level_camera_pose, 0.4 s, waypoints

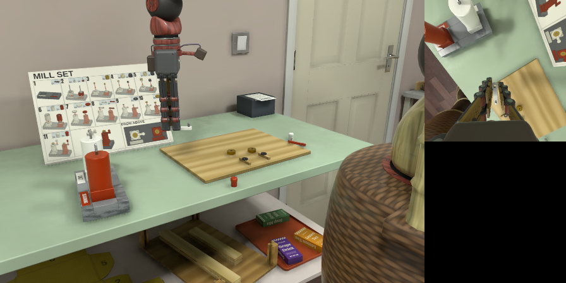R -107 250 867, 0 100 0, -2 0 100, 15. Camera 1253, -1 33 94, 100 2 0
R473563467500600500498500600015

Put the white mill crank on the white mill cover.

R454554460500600500542500591013
